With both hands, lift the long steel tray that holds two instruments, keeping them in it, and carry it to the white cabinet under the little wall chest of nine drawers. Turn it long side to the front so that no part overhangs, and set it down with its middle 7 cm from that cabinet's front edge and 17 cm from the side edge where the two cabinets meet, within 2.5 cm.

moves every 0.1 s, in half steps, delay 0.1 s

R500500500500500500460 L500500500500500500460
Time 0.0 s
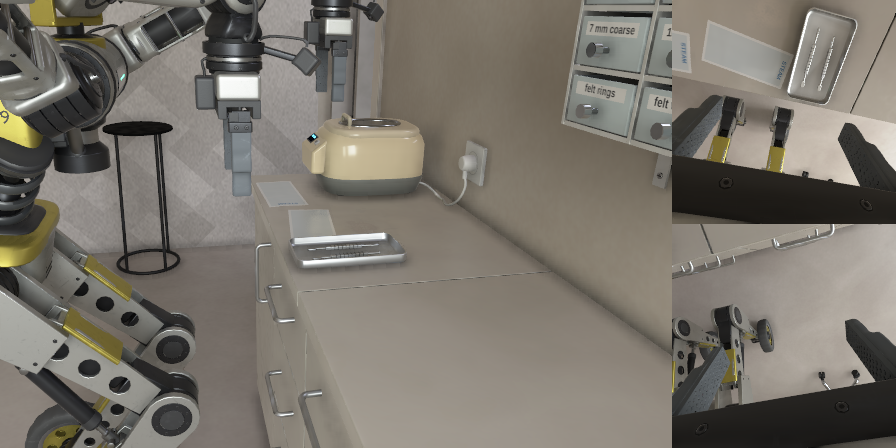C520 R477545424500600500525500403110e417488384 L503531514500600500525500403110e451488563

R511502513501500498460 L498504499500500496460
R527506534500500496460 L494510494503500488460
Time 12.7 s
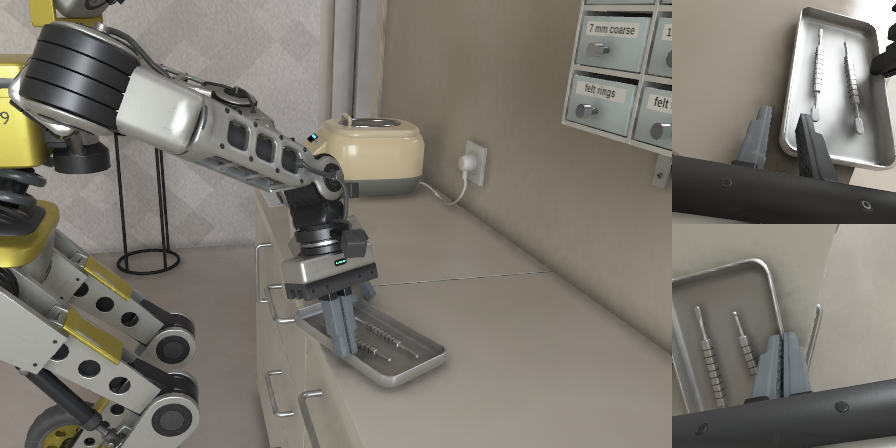C520 R512596410522594474422501437002e450512385 L519596445550561438422500437024e456544539

R500502500500502500500 L498458531
R500502500500508500500 L499442555
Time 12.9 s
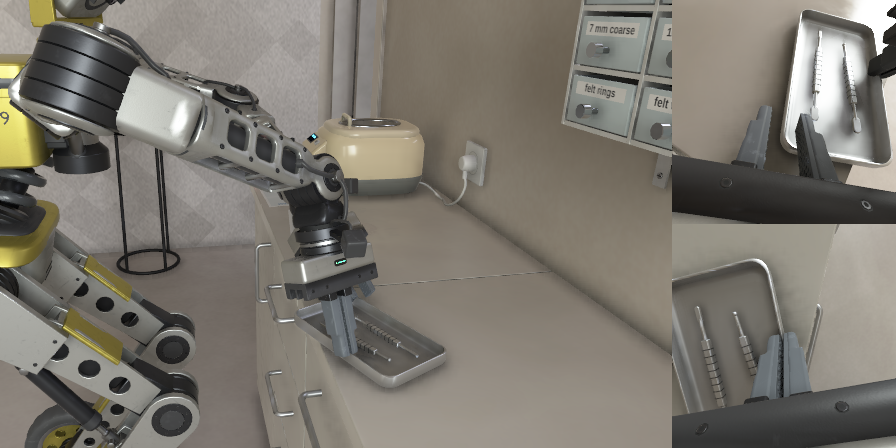C520 R512596410522594473422500437002e450512385 L519591448550561439422500437024e458542544

R497502501500514500500 L496436567
R496502500500524500500 L493428568
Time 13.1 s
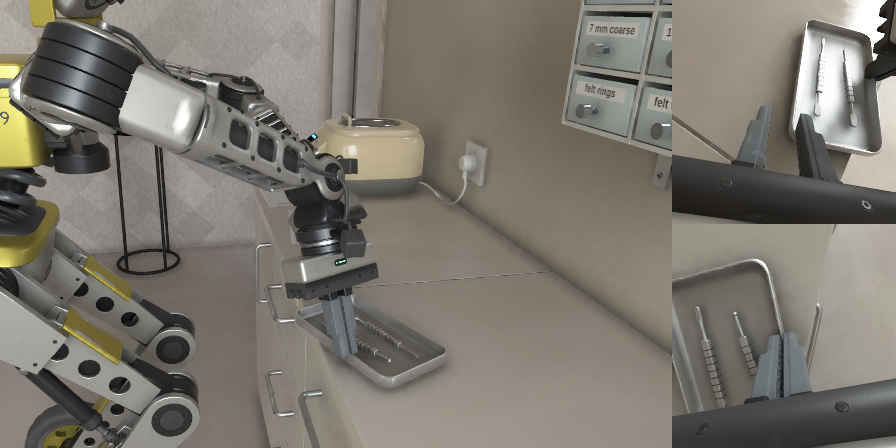C520 R512596410521594473420500440002e450512385 L518586453550561439422500437024e459540548

R495502501500532500500 L489422559e507446568
R496502502500534500500 L489428540
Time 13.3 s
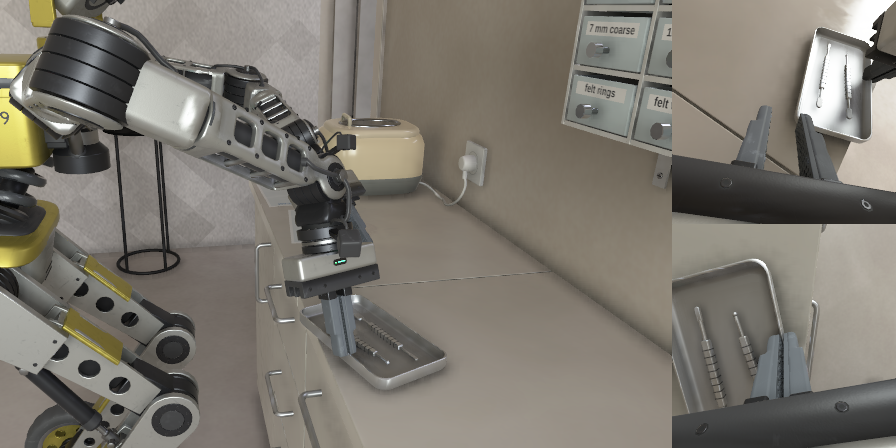C520 R512596410518594471415500448002e452511386 L517578460550561438422500437024e460536557

R496502502500534500500 L491440525
R496502502500530500500 L494468510
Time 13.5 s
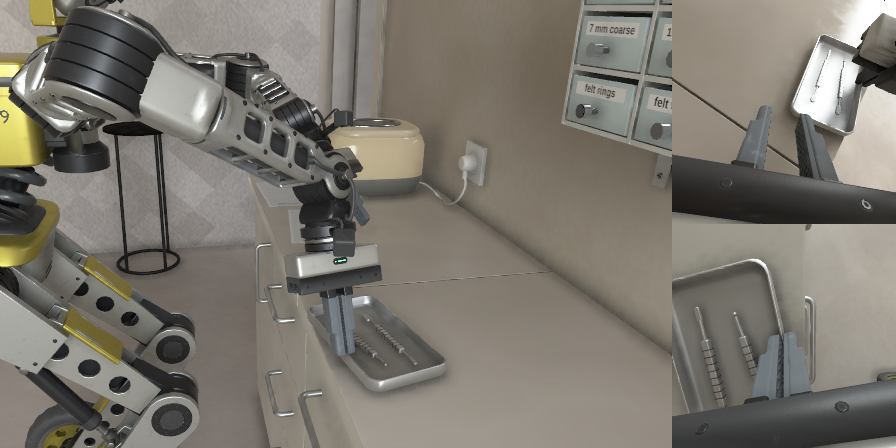C520 R511596411515594469409500459002e454509388 L516571464550561438422500437024e460530563

R498502503500524500500 L498488503
R499502502500516500500
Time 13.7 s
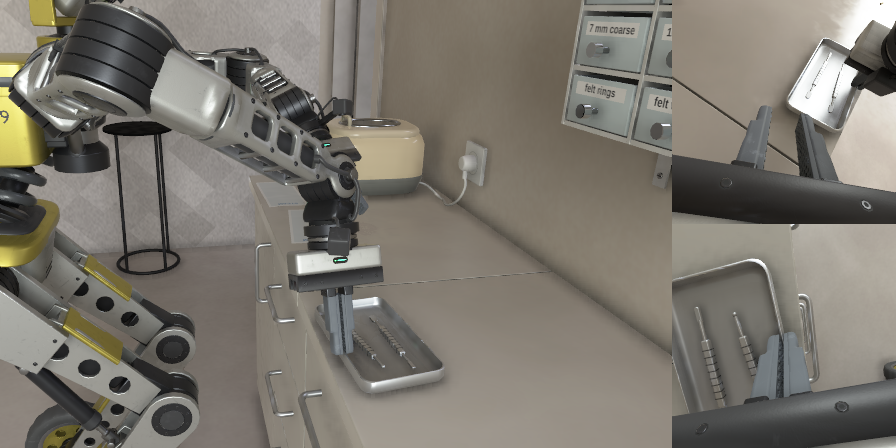C520 R511596411511594467405500468002e456508390 L515568465550561438422500437024e460527565

R499502502500512500500
hold
